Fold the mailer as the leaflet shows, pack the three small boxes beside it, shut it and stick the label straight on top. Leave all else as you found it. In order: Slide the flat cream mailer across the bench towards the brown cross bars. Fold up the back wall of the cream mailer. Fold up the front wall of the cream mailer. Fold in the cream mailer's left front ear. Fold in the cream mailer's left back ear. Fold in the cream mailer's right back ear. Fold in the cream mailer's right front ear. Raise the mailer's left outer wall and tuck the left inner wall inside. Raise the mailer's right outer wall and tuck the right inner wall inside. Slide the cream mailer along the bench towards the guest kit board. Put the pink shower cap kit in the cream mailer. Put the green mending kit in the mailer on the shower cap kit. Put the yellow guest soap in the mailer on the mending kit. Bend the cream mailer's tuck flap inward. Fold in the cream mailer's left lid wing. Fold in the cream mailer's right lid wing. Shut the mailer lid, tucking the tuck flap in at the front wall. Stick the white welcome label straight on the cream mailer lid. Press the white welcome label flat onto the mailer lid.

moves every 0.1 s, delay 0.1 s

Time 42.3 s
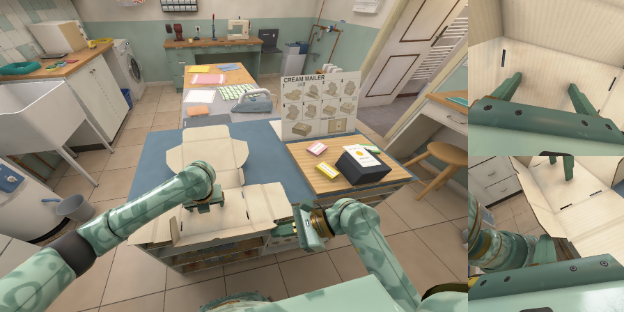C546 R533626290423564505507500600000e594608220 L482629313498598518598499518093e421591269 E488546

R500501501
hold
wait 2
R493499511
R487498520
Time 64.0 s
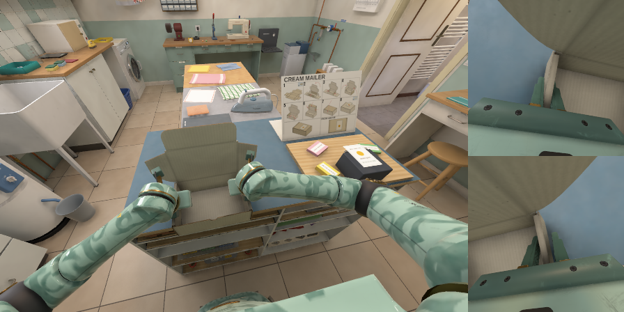C546 R511620329490587548598501519024e588586298 L458625317490586549598500520009e407599248 E488546

R506451510498507500500
R514462521495515502500 L499497501
R522474532493523503540 L498496504
R526485538491527503540 L493496510
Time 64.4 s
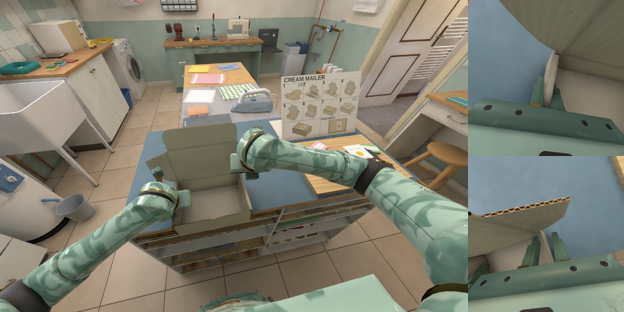C546 R515603335496589546600503504027e587576306 L458624317491587549598500519009e407598249 E488546

R526491539491528503537 L489498515
R527495540492529503500 L487499517
R527497539492529503500 L486499518
R526499538492529503500 L486498519
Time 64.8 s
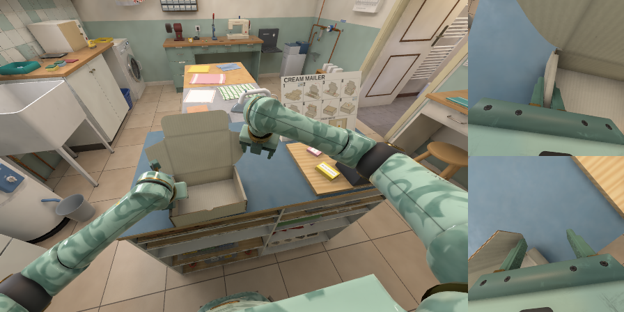C546 R526599351508594532593505464079e588566309 L453624323489587548598501521009e406596252 E488546

R525500538492528503500e489490507 L486499519
R524500537491528503500e485491508 L486498519
R522500534492526503500 L486499518
R514500521496516502500 L491499511
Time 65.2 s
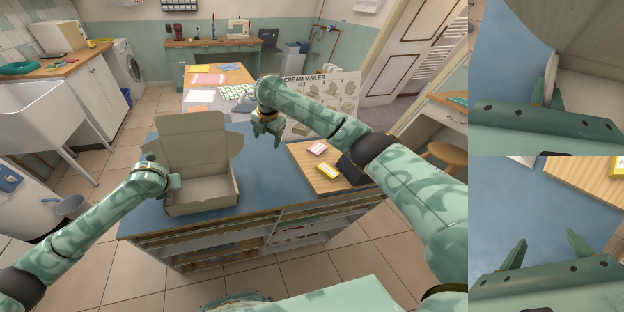C546 R536599367513598514571501430079e584561312 L447623331490587549598500519009e403593254 E488546

R505499507499506501500 L497499504
hold
hold
R500501500
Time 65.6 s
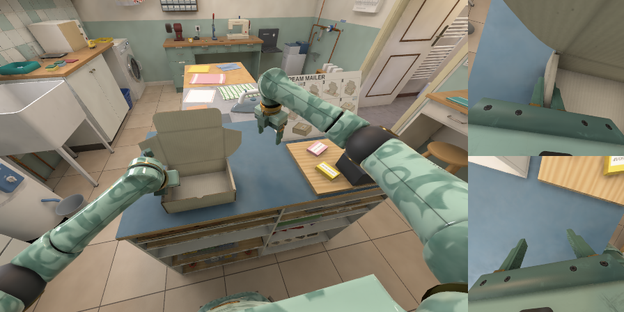C546 R538599371513599511564500423079e581559314 L446623334490587549598500519009e403592255 E488546

R500501500
L501500499
hold
hold
L500500500
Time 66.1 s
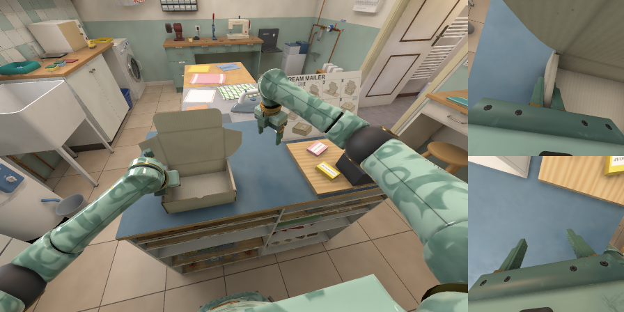C546 R538599371513599511564500423079e581559314 L446623333490587549598500519009e403592255 E488546

hold
L500500499
B500497500
B500490500
B500479500
B500468499
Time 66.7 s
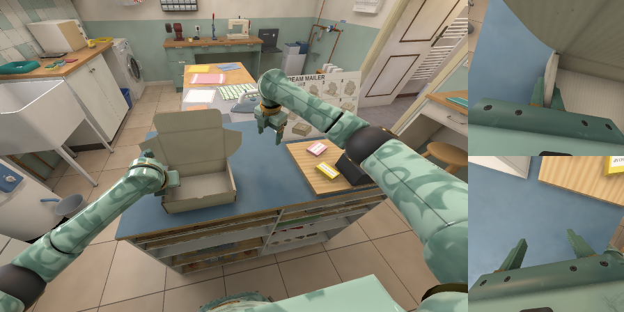C546 R539599371514598511564500423079e582559314 L446624334490587549598500519009e404592255 E488546

B500458499
B500451499
B500445499
B501442499
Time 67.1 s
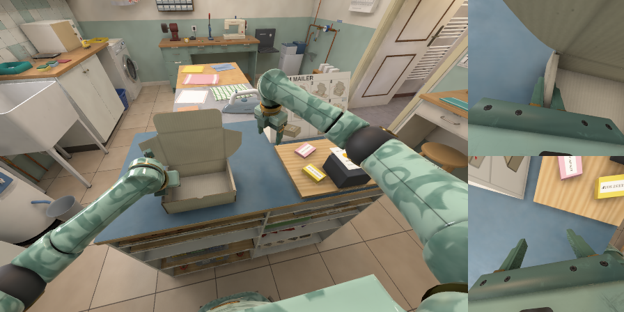C546 R538599371513598511564500423079e581559314 L446624333490587549598500519009e403592255 E488546

B501441499
B500443499
B500446499
B500452499
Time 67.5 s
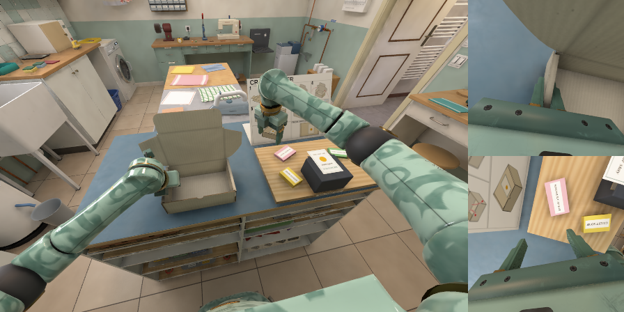C546 R538599371513599511564500423079e581559314 L446624333490587549598500519009e403592254 E488546

B500460499
B500470499
B500481499
B500492500
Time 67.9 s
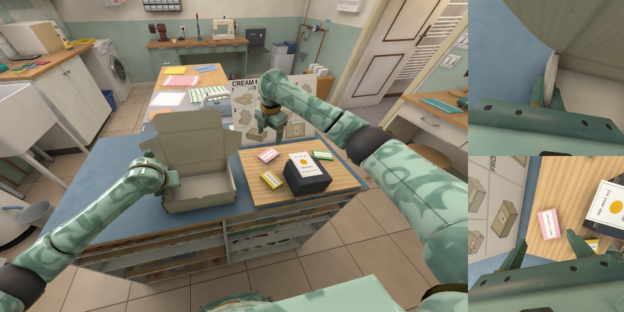C546 R538599371513599511564500423079e580559314 L446624333490587549598501519009e402592254 E488546

hold
hold
hold
hold
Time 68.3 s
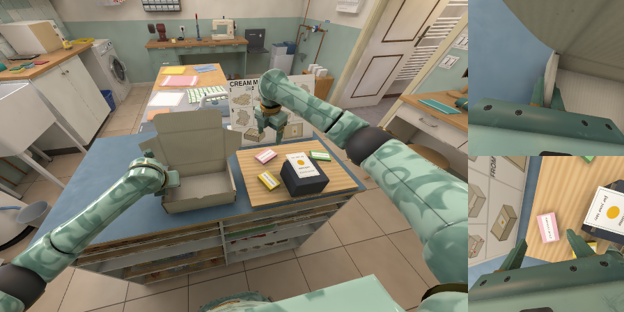C546 R538599371513599511564500423079e581559314 L446624333490587549598500519009e403592255 E488546

R500519498 L501501499500500500507
R499538497 L500503499
R499547497 L500505500
R500543498 L500504500
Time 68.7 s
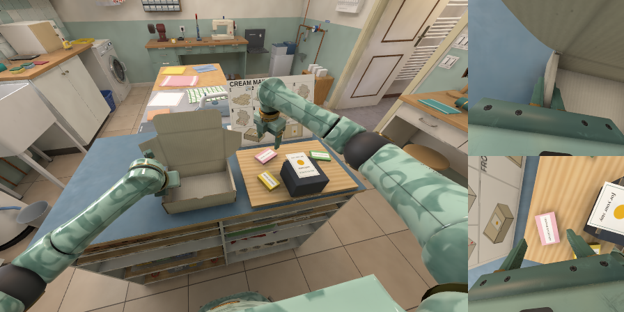C546 R538607370513599511564500423079e581563313 L446624333490587549598500519009e403592254 E488546

R500536499
R500527499 L499502499
R500515500
R500505500
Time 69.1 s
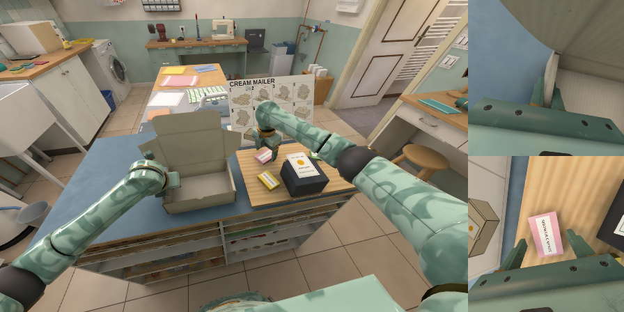C546 R538622370513599511564500423079e579571310 L446625334490586550598500519009e403593254 E488546

hold
R500499499500500500497
hold
R500500500500500500497
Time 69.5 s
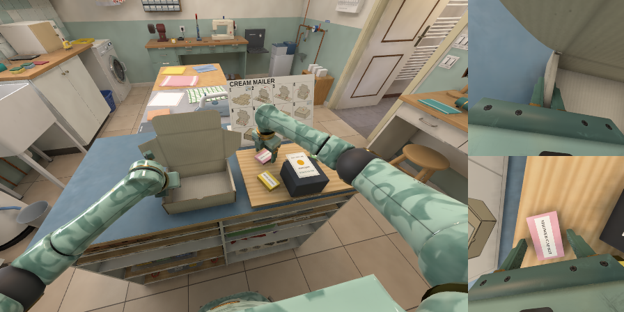C546 R538624370513599511564500423076e579571310 L446625334490586550598500519009e403593254 E488546

hold
R500499500500500500497
hold
R500499500500500500497
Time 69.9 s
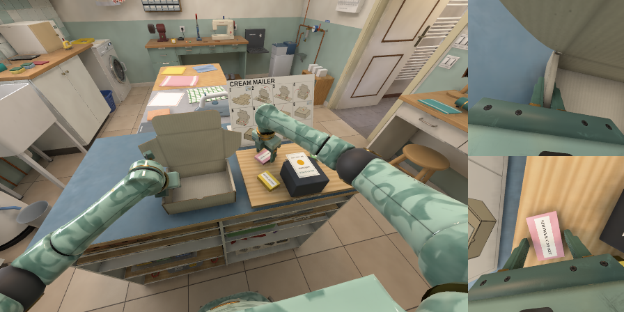C546 R538624370513599511564500423070e579571310 L446625334490586550598500519009e403593254 E488546

hold
R499500500500500500497
hold
R500500499501500500497
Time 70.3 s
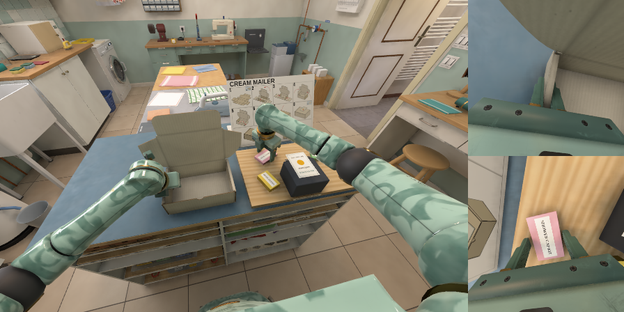C546 R538624370513599511564500423064e579571310 L446625334490586550598500519009e403593254 E488546

hold
R500499500500500500497
R500499500
R500499500500500500497
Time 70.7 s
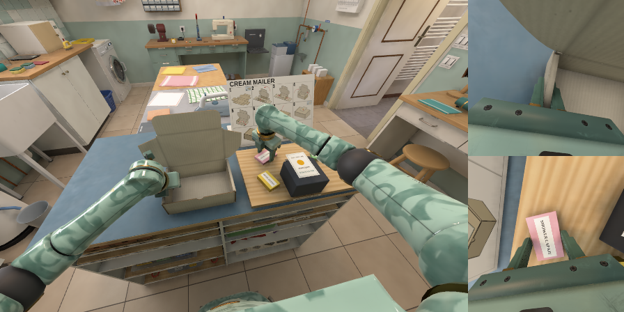C546 R538624370513598511564500423058e579571310 L446625334490586550598500519009e403593254 E488546

hold
R500500500500500500497
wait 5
R499500499
hold
hold
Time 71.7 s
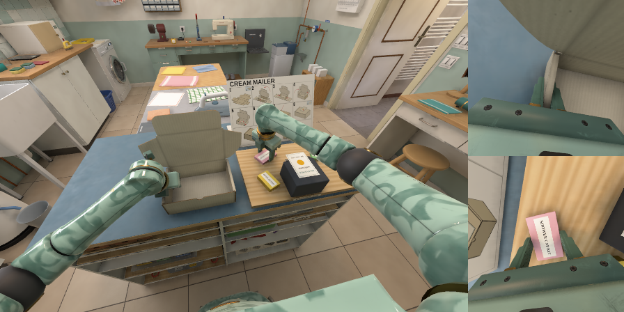C546 R538624370513598511564500423054e579571310 L446625334490586550598500519009e403593254 E488546

hold
R506484500500493500500
R512467500500486500500
R510453500500485500500
R503450496500487500500
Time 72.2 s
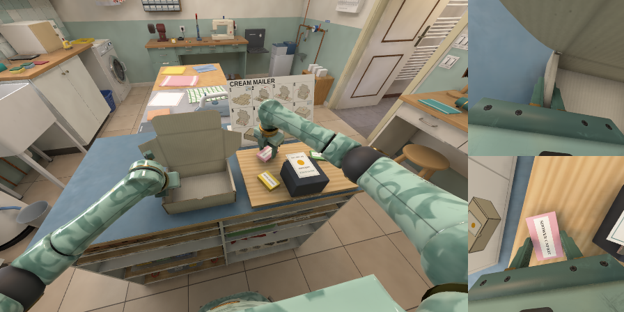C546 R540617370512598513571501430054e583569310 L446625334490586550598500519009e403593254 E488546

R494457485499486500500
R489469472499484500500
R484483457499483500500
R479493447500481499500e515501494
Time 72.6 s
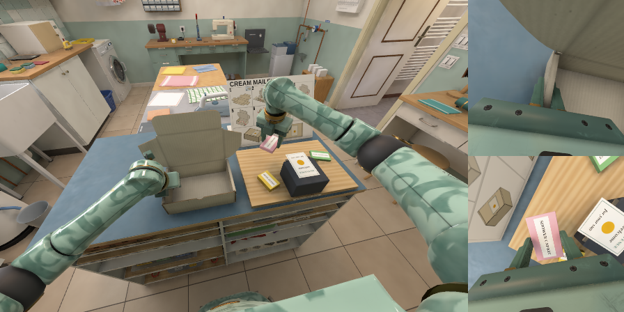C546 R539600364509598515584501446054e589562311 L446625334491586550598500519009e403593254 E488546

R472500446499480499500e505505496
R465503453499480500500
R453505468499480500500
R442508481499479500500e458512510
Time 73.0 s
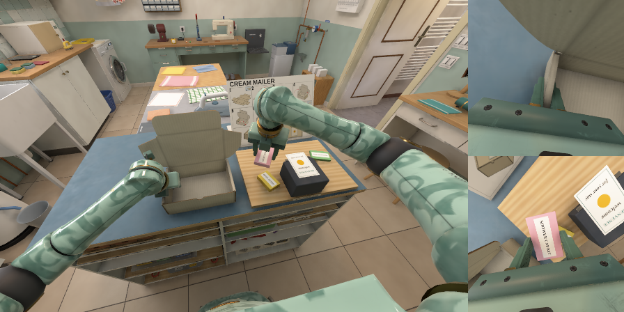C546 R528599344505598518596500471054e592563309 L446625334490586550598500519009e403593254 E488546

R436508489499479500500e447514509
R436508490499480500500e445515504
R437508490500481500500e445514500
R442512491500482500500e449516495
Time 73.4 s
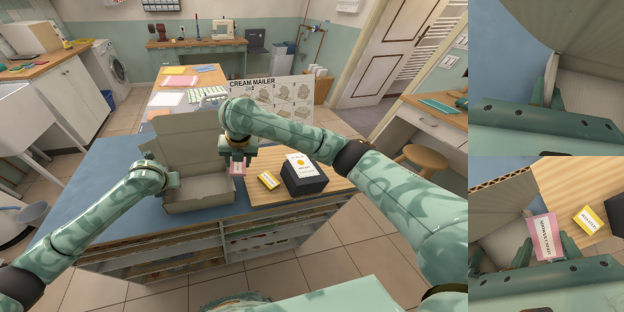C546 R504602337500599517600500500054e572568313 L446625333490586550598500519009e403593254 E488546

R459524494500487501500
R477536496501492501500
R491544499
R498546500
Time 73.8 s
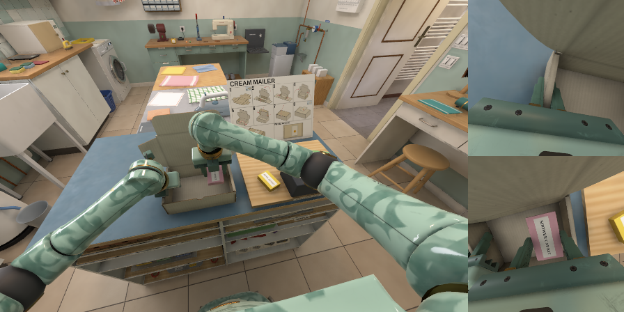C546 R486611334497599517598500520054e556576309 L446625333491586550598500519009e403593254 E488546

R500537500
R501524500500500500511
R501512500
hold
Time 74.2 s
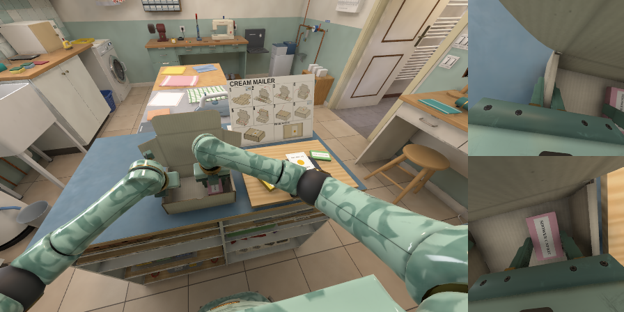C546 R485626334497599517598500520063e555584304 L446625333490586550598500519009e403593254 E488546

hold
R500495500
R500475500
R500452501
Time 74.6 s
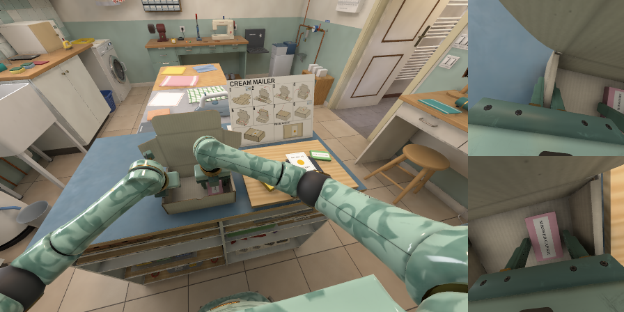C546 R485627334497599517598500520065e555584304 L446625333490586550598500519009e403593254 E488546

R501440501
R505442502500499500513e503465518
R518456506500495500500e516475513
R534473511499490500500e531488507
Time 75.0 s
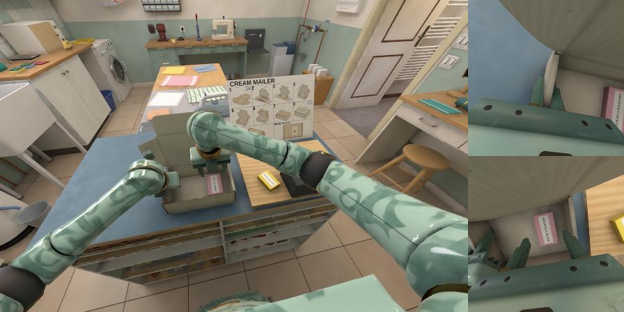C546 R486606334496598517598500521065e556573311 L446625334491586550598500519009e403593254 E488546

R549488516499485500500e543501500
R557495519500483500500e548508493
R560499519500482499500e548510489
R560500519500482499500e544510486
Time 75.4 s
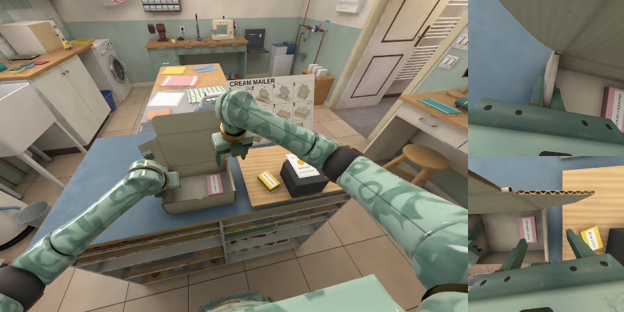C546 R504599341492598516592501539078e572572311 L446625334490586550598500519009e403593254 E488546

R560501519499482499500e541509484
R560500520500482499500e537507483
R560500520500482499500e533505484
R560500519500481499500e528504484
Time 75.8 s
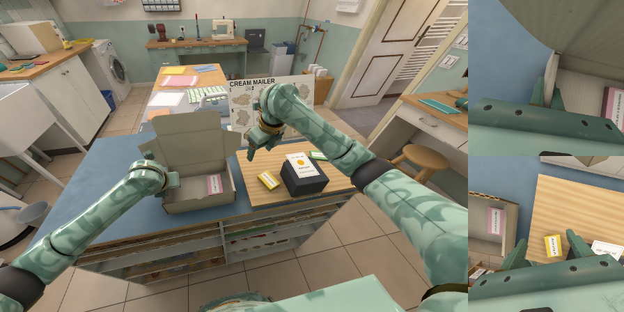C546 R529599349489598514579500562078e589575304 L446625334490586550598500519009e403593254 E488546

R560500519500482499500e524502486
R560500519500482500500e525495488
R560500519500482500500
R560499519500482499500
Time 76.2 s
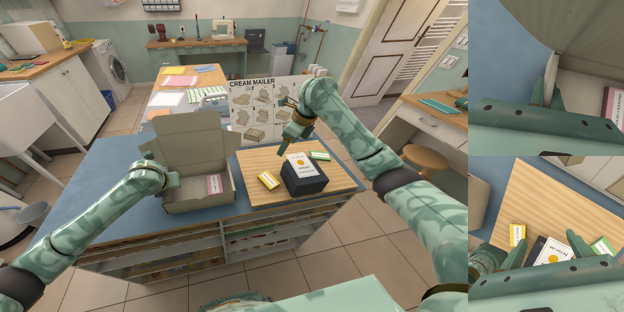C546 R554599357485598510560501580078e601576299 L446625334490586550598500519009e403593254 E488546

R559499519500482499500
R559499519501481499500e509489500
R560500519501481499500
R558502519501483499500
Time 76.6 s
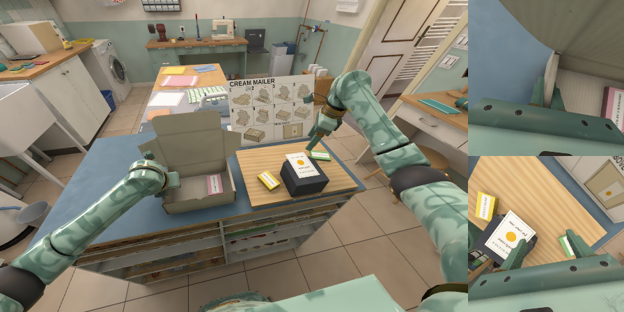C546 R579599365483598506536501593078e606572297 L446625333490586550598500519009e403593254 E488546

R545513514500487499500
R529523509500491499500
R513519505500495499500
hold
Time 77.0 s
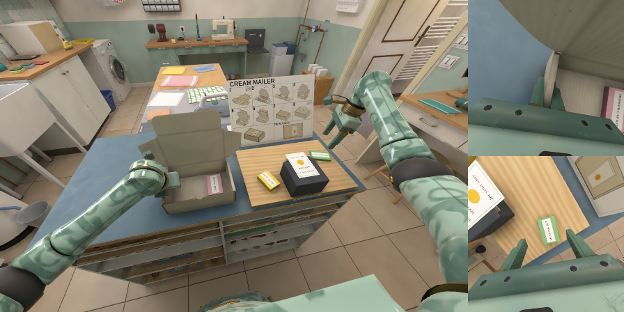C546 R598604371482598502517501599078e604569300 L446625333490586550598500519009e403593254 E488546

hold
R499499500
R500500500
hold
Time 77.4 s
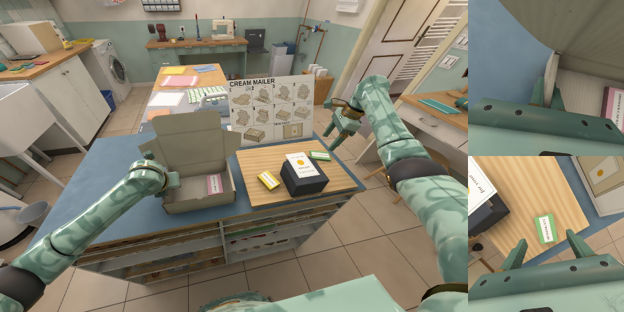C546 R599606371483598502516500599078e604569300 L446625334490586550598500519009e403593254 E488546

R499512499
R497532498
R497544498
R498540499
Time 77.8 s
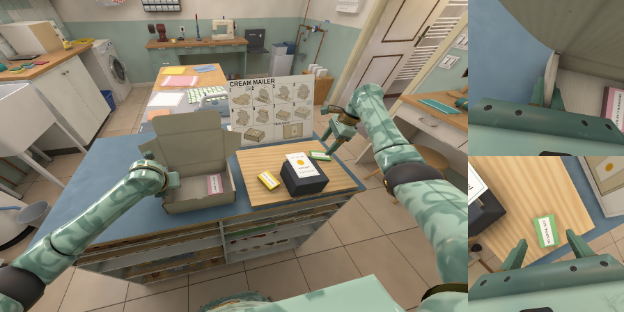C546 R599614371483598502516501599078e603572299 L446625334490586550598500519009e403593254 E488546

R500527499
R500512499
hold
hold
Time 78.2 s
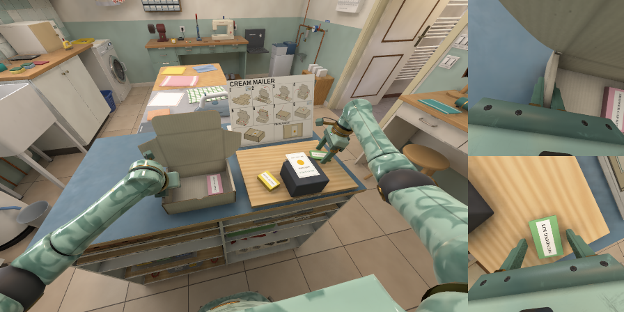C546 R598624371483598502516500599078e601576298 L446625334490586550598500519009e403593254 E488546

R500499500500500500497
hold
R500499500500500500497
hold
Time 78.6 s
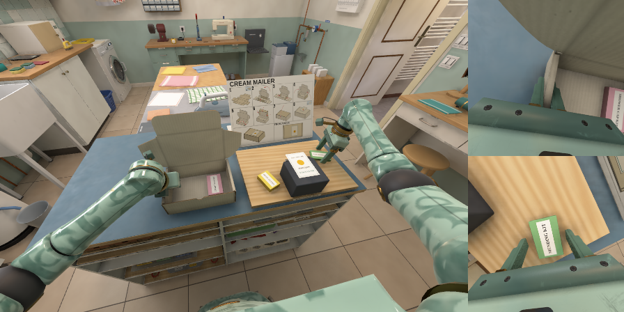C546 R598624371483598502516500599072e602576298 L446625334490586550598500519009e403593254 E488546

R500500500500500500497
hold
R500500500500500500497
hold
